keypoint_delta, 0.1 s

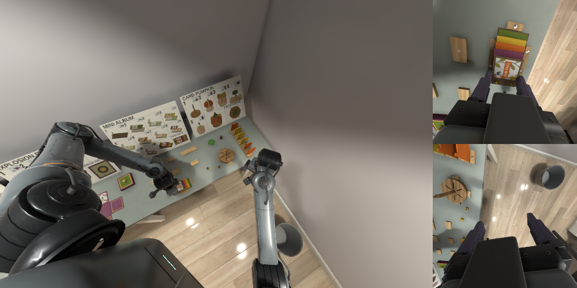R 183 698 180, 0 100 0, 79 0 -62, 94. L -243 889 151, 0 100 0, 46 0 -89, 55. Base. Camera 925, 0 90 44, 100 0 0

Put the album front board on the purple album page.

L500501500495500510505500490 B500500500
